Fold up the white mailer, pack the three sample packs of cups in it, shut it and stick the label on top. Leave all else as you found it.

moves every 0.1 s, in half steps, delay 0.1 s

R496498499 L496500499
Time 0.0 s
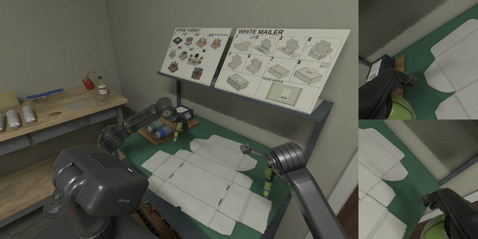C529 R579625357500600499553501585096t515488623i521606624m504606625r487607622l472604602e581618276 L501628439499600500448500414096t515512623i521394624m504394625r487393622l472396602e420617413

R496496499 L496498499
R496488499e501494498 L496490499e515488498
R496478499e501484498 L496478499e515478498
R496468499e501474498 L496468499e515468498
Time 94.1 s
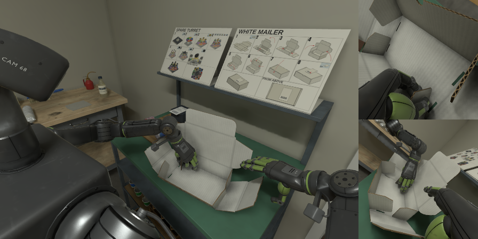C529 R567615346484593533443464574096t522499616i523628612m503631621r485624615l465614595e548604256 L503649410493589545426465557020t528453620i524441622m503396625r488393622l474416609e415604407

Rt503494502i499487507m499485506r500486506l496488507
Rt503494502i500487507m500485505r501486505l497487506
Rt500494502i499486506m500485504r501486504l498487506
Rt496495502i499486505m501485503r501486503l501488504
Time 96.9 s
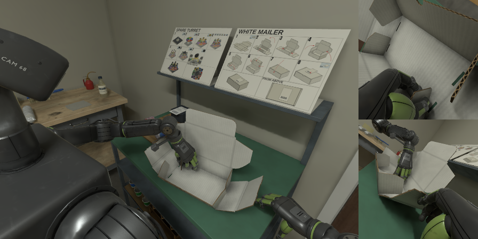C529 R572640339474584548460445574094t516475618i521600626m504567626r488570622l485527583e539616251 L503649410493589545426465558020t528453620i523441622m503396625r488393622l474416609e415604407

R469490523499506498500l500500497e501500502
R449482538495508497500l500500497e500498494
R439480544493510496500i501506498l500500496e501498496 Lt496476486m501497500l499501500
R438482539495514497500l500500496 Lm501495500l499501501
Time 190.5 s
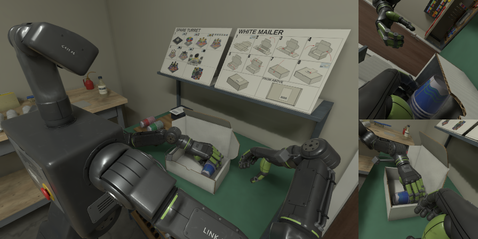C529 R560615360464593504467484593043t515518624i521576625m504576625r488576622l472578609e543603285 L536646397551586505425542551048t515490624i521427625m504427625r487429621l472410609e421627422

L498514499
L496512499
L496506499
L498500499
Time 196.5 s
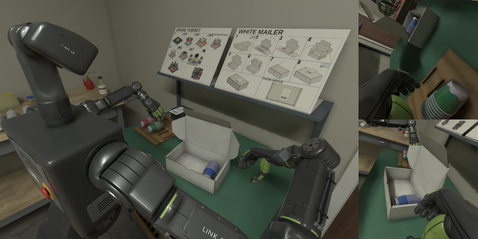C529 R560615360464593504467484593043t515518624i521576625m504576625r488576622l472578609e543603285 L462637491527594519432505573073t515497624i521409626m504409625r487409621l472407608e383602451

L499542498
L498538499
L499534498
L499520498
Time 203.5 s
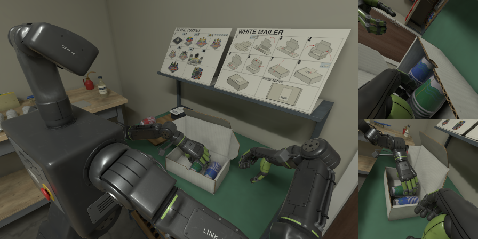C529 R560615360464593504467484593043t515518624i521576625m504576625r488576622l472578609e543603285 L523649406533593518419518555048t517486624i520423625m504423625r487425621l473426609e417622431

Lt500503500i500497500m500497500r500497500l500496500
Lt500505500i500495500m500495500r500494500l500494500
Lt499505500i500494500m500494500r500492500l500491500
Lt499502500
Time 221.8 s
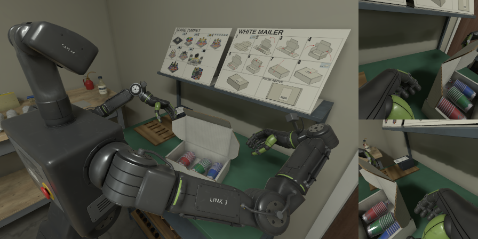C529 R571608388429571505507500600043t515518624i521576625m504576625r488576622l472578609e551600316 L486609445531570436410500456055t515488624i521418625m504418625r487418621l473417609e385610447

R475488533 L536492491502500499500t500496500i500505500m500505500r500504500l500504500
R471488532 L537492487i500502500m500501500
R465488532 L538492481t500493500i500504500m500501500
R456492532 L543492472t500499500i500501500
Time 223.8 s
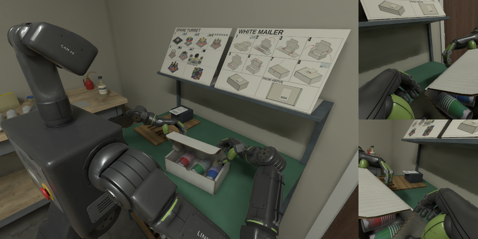C529 R542623389449579533502462592045t516518625i521577626m504577625r488576622l472578609e533621288 L498624418550579464415538464041t515481624i521424626m504425625r487429621l473428609e382626436

R523520475512474493500 L463524515512526493500t501500500i500502500m500501500e447456529
R520508487505480497500m500499500 L476512521505518495500
R505502495500492500500t500499500 L489504510t500502500i500499500m500499500r500494500l499494500
R499498498t500498500i499497499
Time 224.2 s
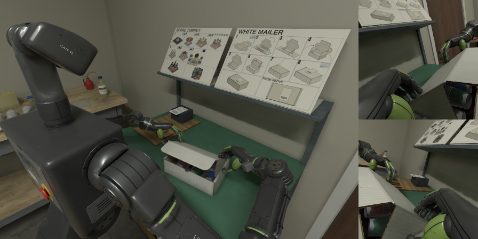C529 R546626385448579533488455589041t515520625i522576626m504576625r488576622l472578609e534622291 L493629421550578464414545478041t515481624i521424626m504425625r487429621l473427609e375620440

Li499500499l500495500
hold
Rt500499500
Li500501500
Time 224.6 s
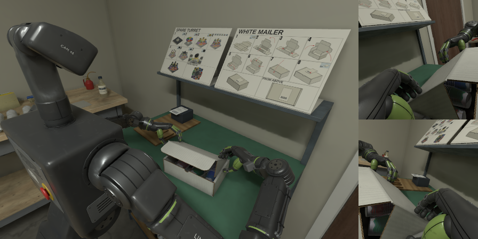C529 R546626385448579532488456589043t515518625i521575625m504576625r488576622l472578609e534622291 L493629420550579464413545478043t515482624i521424625m504424625r487423621l473421609e374620440

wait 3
L498498499
Li500501500
hold
Ri500499500
hold
hold
L499498498
hold
L497498497i501501501
hold
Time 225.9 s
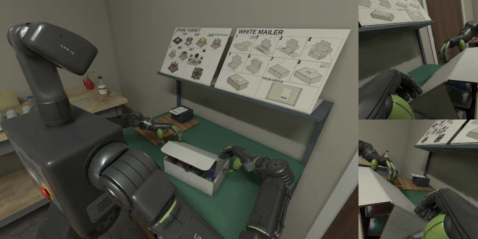C529 R546626385448579532488456589043t515518625i521576625m504576625r488576622l472578609e534622291 L493629420550579464413545478043t515482624i521424625m504424625r487423621l473421609e375620440

Ri501499500
hold
R497502497502498499500 L497502497502502501500
R497506495505496497500 L495506497502504499500i500500499
R495508495507494498500 L493510496503504497500
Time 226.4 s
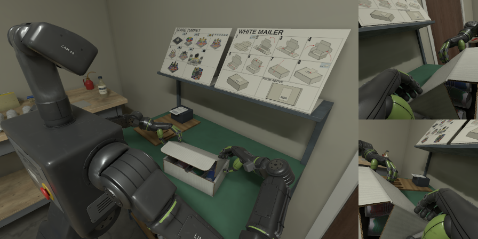C529 R546627384448579533487454588043t515518625i522576625m504576625r488576622l472578609e533623291 L493629420550579464413545480043t515482624i522424626m504424625r487423621l473421609e374620440

R495510495507494498500i499499501 L491510496505504495500
R495510495505494497500 L491510494505504495500i499501500
R495510495505494497500 L493510494503504495500
R495510495505494497500 L493508496503504497500i499502500
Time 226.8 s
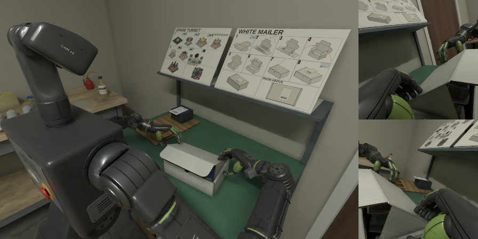C529 R546629383448578535483451585044t515518625i521576626m504577625r488576622l472578609e532624292 L492631419552578465414549484044t515482624i521423625m504423625r487423621l473421609e372621439

R495510495505494497500i499499499 L493510496505506497500
R495510495505494497500 L493510494505506495500m500502500
R495510495505494497500i500499499m500498500 L493510494505504495500m500503500
R495508495505494497500i501500500 L493510494503504497500i501500500
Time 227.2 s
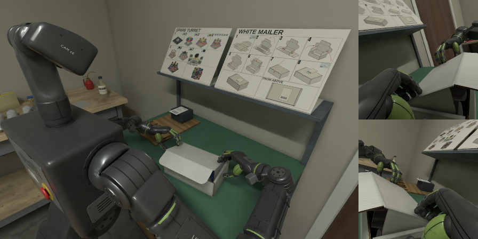C529 R545631383448577536478447582043t515518625i520575625m504577625r488576622l472578609e531626292 L491633418553578466416552488044t515482624i521425625m504422626r487423621l473421609e370620439

R493508494504494499500i501501500 L493510494503506497500
R495510495504494499500 L493510494505506497500i500499500m501504499
R495508495505496497500m500498500 L493508496
L495504497501502498500m501505499
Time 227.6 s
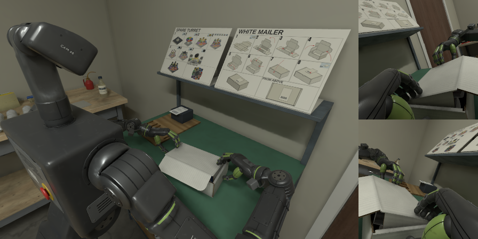C529 R545633382447577537474444579044t515518625i521576625m504577626r488576622l472578609e530627293 L490635418554577466417555493044t515482624i521424625m504423625r487423621l473421609e369620439

Rm500497499
L498500499500500500500
Rm500496499 L498500499
Lm499504499
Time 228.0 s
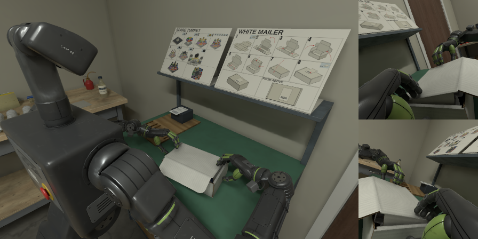C529 R545634381448577537473444578043t515518625i521576625m504577625r488576622l472578609e530627292 L490636417554577466417556494043t515482624i521424625m505424625r487423621l473421609e369620439

R501490498495502503500 L494492498497498505500t500510500i500490500m499493500r500490500l500491500
R503468495482506506500 L488468499488492515500t500522500i500478500m499483501r501481500l500483498
R510450494473512509500 L484448504480484520500t500524500i500478500m499470499r501480501l500481495
R515446498472518511500 L486442515478476519500t500517499m500478499r500485500
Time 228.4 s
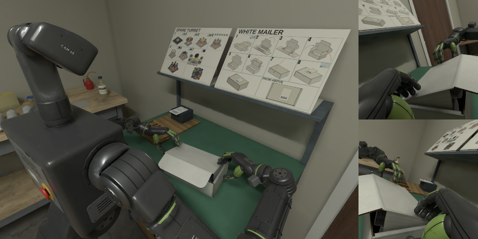C529 R546628380446578531479452585042t515518625i521576625m504574625r488576622l472578609e533623291 L488630417549579463413547484081t515502625i521404626m504406626r488406622l473405607e369619440

R520450501477524510500 L491448520481472518500t500508499i500495500m500490499r500491500l499492496
R522452504479528509500m500502501 L495450519483472516500i500496500r500494499
R519454513484522504500 L498448506491474518500
R511462528492500490500 L505442481502478523500m500501500r500499500l501500500
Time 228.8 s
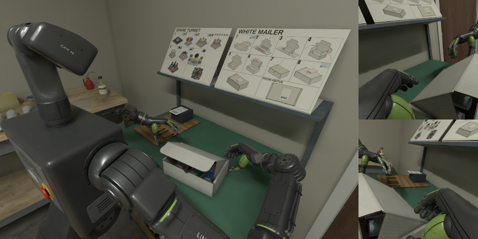C529 R551618382446579528498466594043t515518625i521576625m504575625r488576622l472578609e538615289 L487619421546581464413532462096t515509624i521398625m504396625r488396621l472397603e374617442

R504470540499480479500m500501500 L513440460511482528500l500501501
R501474544502472476500 L516442455517484529500l500501500
R501474544502472476500 L515442452517484531500
R499472541500472475500 L513442452517484531500
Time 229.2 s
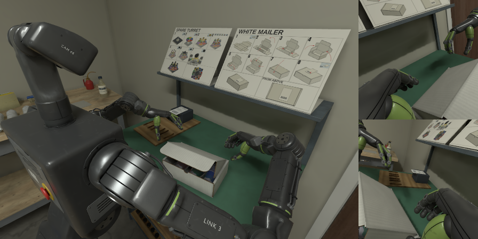C529 R553613390456588519476468592043t515518625i521576625m504576626r488576622l472578609e545611303 L490607413532592478414518453096t515509624i521399626m504397625r488396622l473400605e398607447

R495476542502472476500 L517452444518484527500l499497499
R487492542508472479500 L525478428520486520500l499496498e618410486
R481508540513472481500 L533502414520488511500e606400474
R477522541517472484500 L540518405521488508500e603398461
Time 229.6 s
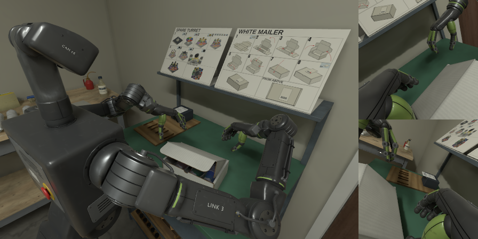C529 R552612399467593515452470583043t515518625i521576625m504576625r488576622l472578609e547608317 L496602398519598494417513445096t515509624i521399626m504397625r488396622l472398603e424588444

R477530541519472484500 L543524402521490506500e605402441
R475532541518472486500 L543528400522490504500e605406416
R473532540518472486500 L535522416518490503500e585422415
R472530542519472484500 L516510455e542458449
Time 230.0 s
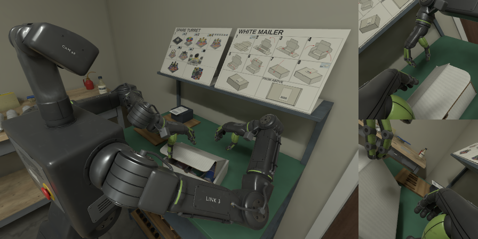C529 R547619409473594522433466566043t515518625i521576625m504576625r488576622l472578609e545611326 L505608379516598512421519441096t515509624i521399626m504397625r488396622l472397603e446568428

R472534542518474486500 L501502488502500499500
R475538541518476488500
R480552530513480489500
R489576510508490494500
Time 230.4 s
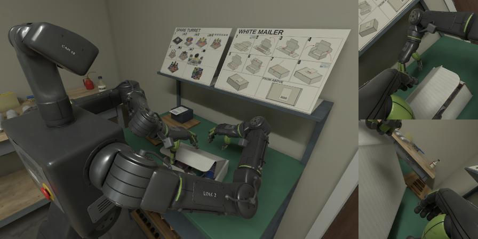C529 R543629418478593528419466548043t515518625i521576625m504576625r488576622l472578609e541615334 L506608378516598513422521441096t515509624i521399626m504397625r488396622l472397603e447566427

R495578497
R495544495500500500500
R497510497
hold
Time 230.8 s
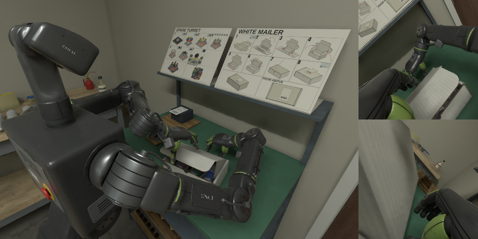C529 R543640417478593529418466547043t515518625i521576625m504576625r488576622l472578609e539618332 L506608377516598513422520441096t515509624i521398626m504397625r488396622l472397603e447566426

hold
hold
hold
R499496498
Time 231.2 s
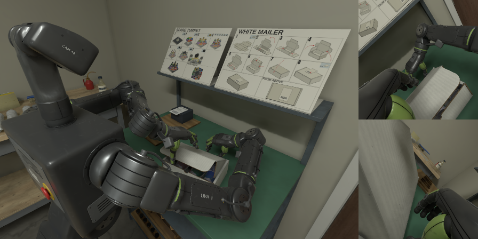C529 R543640417478593529418466547043t515518625i521576625m504576625r488576622l472578609e539618332 L506608378516598513422520441096t515509624i521398626m504397625r488396622l472397603e447566426

hold
R496496499
hold
hold
R494500492 L503528511497498503500e494502509
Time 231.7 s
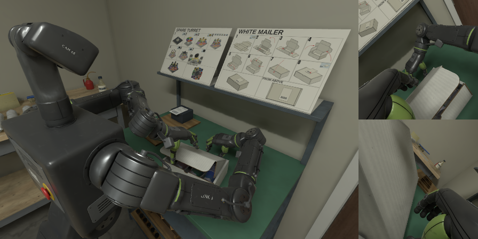C529 R543640417478593529418466547043t515518625i521576625m504576625r488576622l472578609e539618332 L506608378516598513422520441096t515509624i521398626m504397625r488396622l472397603e447566426

R489504487 L511556521492498506500e491514512
R488506484 L514546526491500510500e487522517
R487504486502500501500 L512522526494500509500
R490504491 L506516516503500495500
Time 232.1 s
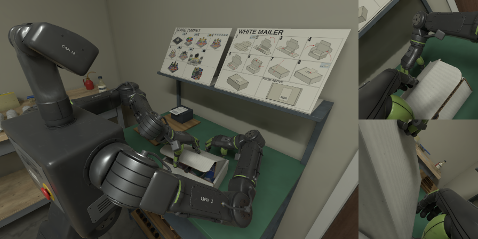C529 R541641414478593529418466547043t515518625i521576625m504576625r488576622l472578609e538621328 L509617383510599508421512440096t515509624i521398625m504397625r488396622l472397603e444569430

L502520509516500479500e502522499
Re499500504 L503526511520500472500e502542499
L506530518520500472500e498550501
L504520516513498483500t499496501e498534501
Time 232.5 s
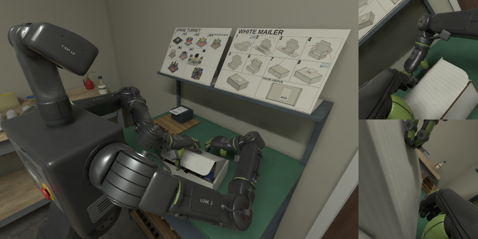C529 R540641414478593530419466547043t515518625i521576625m504576625r488576622l472578609e538621328 L511623386527594520425533443096t516514622i521397625m504397625r488396622l472397603e444576430

Lt499494502
Lt498493502
Lt498492502
hold
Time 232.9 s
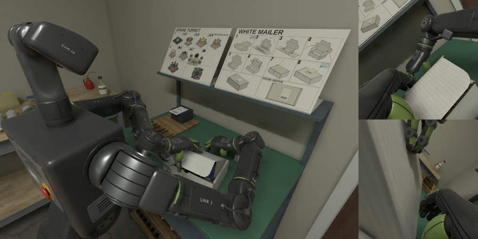C529 R540641414478593530419466547043t515518625i521576625m504576625r488576622l472578609e538621328 L511623386529593522426536443096t515512623i521397625m504397625r488396622l472397603e444578430

Lt499492502
L499500504499500502500i501499499m500507500r500505500l500503502
L505498512493500511500t500495502i500499500m500513501r500512500l501508504e492510508
L509494519487500519500m500513500r500511500l501509504e486510515
L510496523484500521500t499489503i500502501m500499501r500501500l500502501
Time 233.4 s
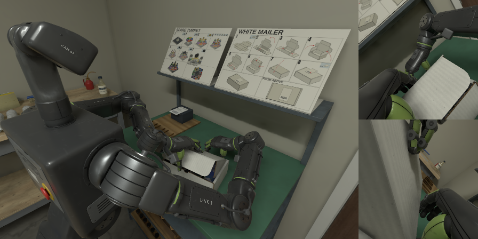C529 R541641414478593530419466547043t515518625i520576625m504576625r488576622l472578609e538621328 L512623388523596517424529442096t517517622i521395625m504402625r488406622l473405607e443579431

Ri502501501 L512500526485500519500t497482504i500505501
L514502526485500517500
L513504528487500517500t495484503i500504501m501502500
Ri502500500 L513508528487500519500t495486503m501503500
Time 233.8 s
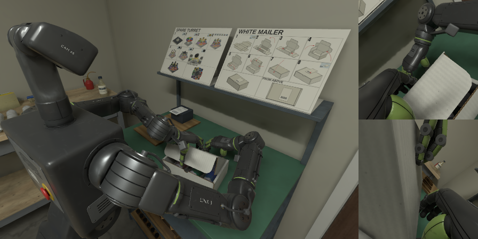C529 R540641414478593530419466547043t515518625i521576626m504576625r488576622l472578609e538621328 L515622392512599509422515440096t518511623i520396624m504398625r488403622l472403606e441579433

L513510530487502519500
L511514528487502517500
L510514525488500513500t497492501i501503501m500502500e498520499
L502518515494500507500
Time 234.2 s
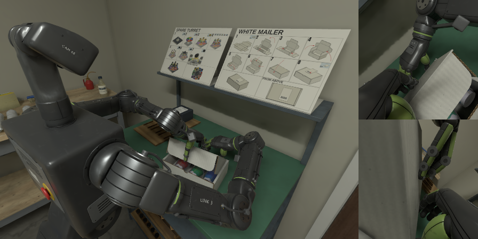C529 R541641414478593530419465547043t515518625i521576626m504576625r488576622l472578609e538621328 L518625397502600501421502439090t515505625i520400626m504401625r488403622l472403606e440581434

Ri501500499 L495524503502500499500
L491528496505500495500t497495501
L487532493505500495500
L485530488
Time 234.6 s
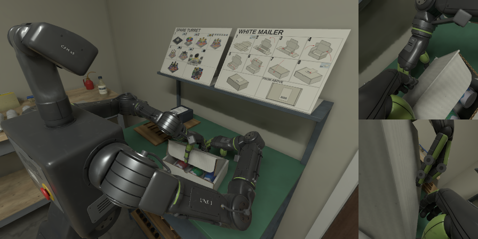C529 R540641414478593530419466547043t515518625i521575625m504576625r488576622l472578609e538621328 L517628397507600505421509439092t515505625i520397625m504400625r488403622l472403606e439584434

L482528481494502507500
L480526474488502515500
L477522469487502517500m501507502
Ri500501501 L477510469496502507500t500492502m501508502
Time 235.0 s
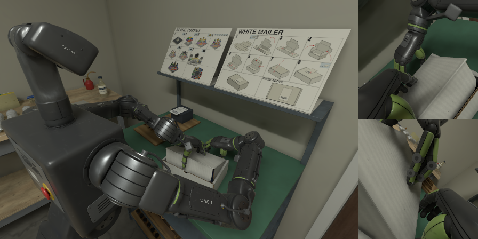C529 R540642414478593529419466547043t515518625i522576625m504576625r488576622l472578609e538621328 L514631393504600503421505438096t515506625i520393624m503393624r488402622l472403606e440586433

R497496497501500498500 L478498474506502493500t501490502
L479492478510502484500t501489501i500508502m500509501r500501500
Ri499499500 L481488478510502484500t501491501m500506501
L485488486503502497500i500503501m500503500r500501500e505490497
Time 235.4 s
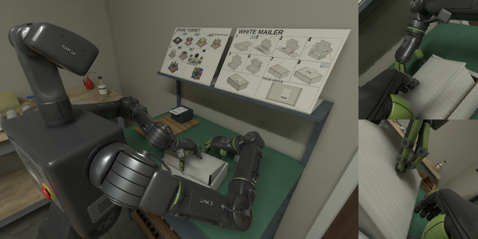C529 R540641414478593530418466547043t515518625i521576626m504576625r488576622l472578609e538621328 L511630388515598510422518440078t515495626i521403627m504402625r488403622l472403606e441586432

L488488491493500511500t500497500i500501500m500502500r500501500
L489490495488500515500m500502500r500501500l500501500
L489492495488500515500t500498500r500501500
L491496496t500498499i500502500m500502500r500501500l500501501
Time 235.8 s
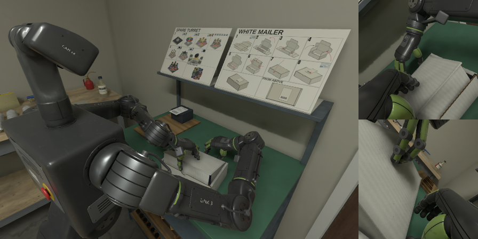C529 R540641414478593530418466547043t515518625i521576626m504576625r488576622l472578609e538621328 L509628387506600504421507439074t515492626i521403627m504404626r488404622l472404606e441585432

Lm500502500r500501500l500501501
Lt500498499i500504500m500503500r500501500
L496498499t500497500i500505500m500504500r500501500l500503501
Lt500496500i500506500m500505500r500501500l500504502
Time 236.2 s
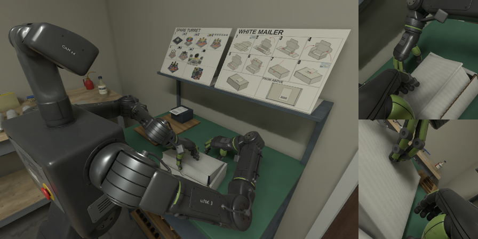C529 R540641414478593530418466547043t515518625i521576626m504576625r488576622l472578609e538621328 L508628386505600503421506439068t515489625i521405626m504406625r488405622l472406607e441585432

Lt500496499i500506500m500505500r500501500
L497510497t500496499i500505500m500504500r500501500l500501500
L495526495t500495499i500505500m500505500r500501500l500503501
L493536494499502502500i500505500m500506500r500501500l500505501
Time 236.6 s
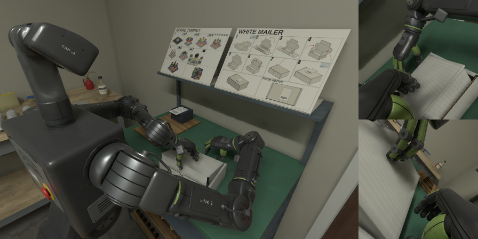C529 R540641414478593530418466547043t515518625i521576626m504576625r488576622l472578609e538621328 L508630386505600503421506439063t516487625i521410626m504409625r488406622l473410609e441586431

L495536497t500498500i500504500
L496528499t499500500i500502500
L498518499l500501499
L496508499t499507499i500500499m500501500r500505500l500496499
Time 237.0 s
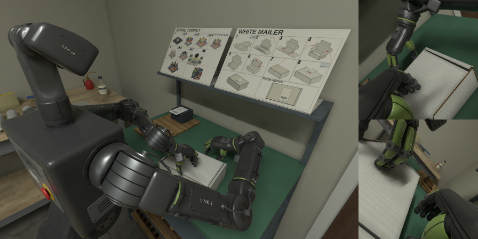C529 R540641414478593530418466547043t515518625i521576626m504576625r488576622l472578609e538621328 L508635386505600504420506440059t515487625i520413626m504412625r488407622l473415610e441589431

Lt500508500i501498500m500499501r500504500l500497500
Lt500506500i501499500
Li501499500
Lt500498500i500501499m500502501r500502500
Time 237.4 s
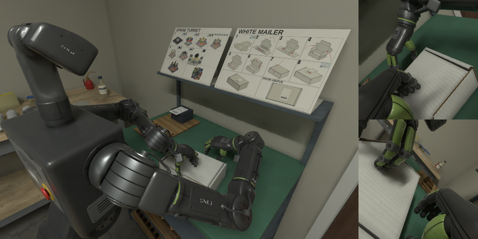C529 R540641414478593530418466547043t515518625i521576626m504576625r488576622l472578609e538621328 L508635385505600504420507440068t515494625i521412626m504411625r488411622l473412609e441589431

R494482492500504500500 L498478501t500489500i500511500m500512501r500512500l500510500
R489458480500508500500 L496440501t500489500i500512500
R487432480500508500500 L485430527502502494500t500489500i500511500m500511500r500511500l500509499e480462528
R491412487 L467456564508506486500t500497500i500502500m500501500e441470559
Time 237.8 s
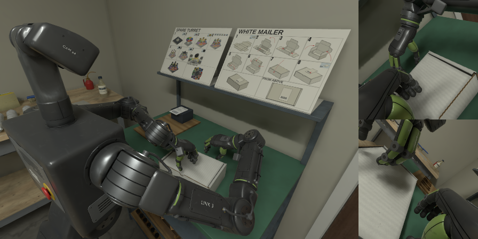C529 R539634411479593531421466550043t515518625i521576626m504576625r488576622l472578609e540620324 L507626388506600504420507440045t515483625i521424625m504423626r488423622l473422609e440584434

R491426487491502494500 L458476590511510480500t500501500i500501500m500502500r500501500l499500500
R490458477481500485500 L456482596512510478500t500500499i500501500r500501500l499500500
R488478468474500481500 L456482594512510478500t500495499i500504499m500504499
R489482462474502481500 L458482590512510478500t500499500i500501500m500501500e385496550
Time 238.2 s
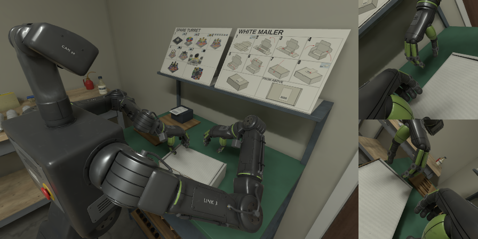C529 R537623406488597519418480554043t515518625i521576626m504576625r488576622l472578609e544614324 L499622408522597512418525448041t515482624i521426625m504425625r488425622l472423609e418583448

R489482462474502481500 L459488591512508478500t500496500i500502500m500502500e380500541
R489482462472500480500 L463496594512506476500t500500501i500499500m500499500e374510531
R489482464472500480500e517466505 L464506596510506478500l501500500e376516517
R486482465472502480500e521458499 L466508598510506478500t500501500i500499500m500499500e381518504
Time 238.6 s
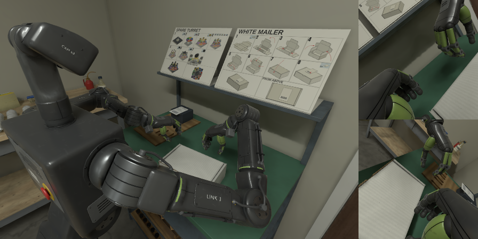C529 R536620397503600499418503557043t515518625i521576626m504576625r488576622l472578609e547607323 L492621429538591518421542455039t515480625i521426625m504426625r488425622l472423609e392584455

R488482466474502481500e519454499 L466508597511506476500e388520495
R489484464474500481500e517456498 L467508595512506476500
R490488475481500487500e512468503 L466510597512506478500
R495494488 L466510597510506478500
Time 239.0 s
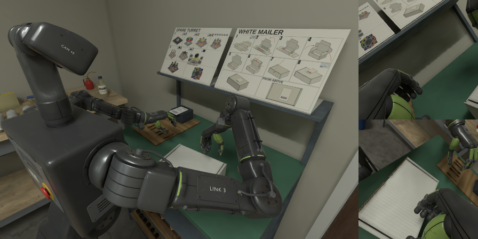C529 R535617390516597481420524555043t515518625i521576626m504576625r488576622l472578609e551598323 L485622450554581523428559463040t515480624i521426625m504425625r488425622l473423609e369588453

L469510595510506478500
L472512596510506478500
L477514595510504478500
L482516592509504480500
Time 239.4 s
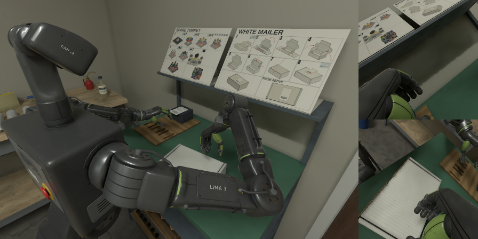C529 R534617389516597480420524555043t515518625i521576626m504576625r488576622l472578609e551598323 L480625472567569526437572471040t515480624i521426625m504425625r488425622l473423609e358597447

L484514583511504482500
L486514569508504486500
L486512560507502489500
L485510564507502487500
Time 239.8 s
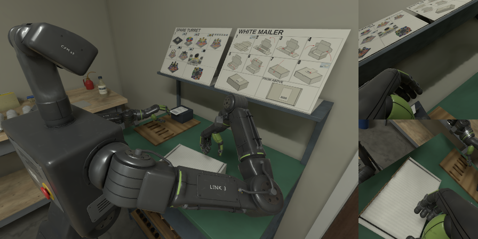C529 R534617389516597481420524555043t515518625i521576626m504576625r488576622l472578609e551598323 L478628488575561527444579477040t515480624i521426625m504425625r488425622l473423609e360617438

L483512580508502484500
L489520590509502482500
L515526585507502487500
L537524564
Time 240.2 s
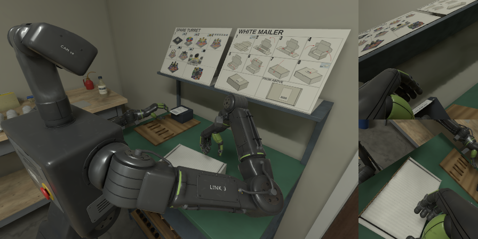C529 R534617390516597481420524555043t515518625i521576626m504576625r488576622l472578609e551598323 L477633506581551529452586483040t515480624i521426625m504425625r488425622l473423609e379629433

L529512532501500498500
hold
hold
hold
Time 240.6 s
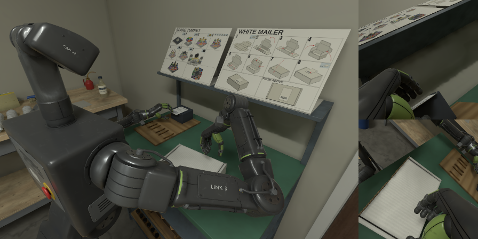C529 R535617389516597481420524555043t515518625i521576626m504576625r488576622l472578609e551598323 L481635510582550529453587483040t515480624i521426625m504425625r488425622l473423609e386628434

hold
hold
R500500500
L501496498
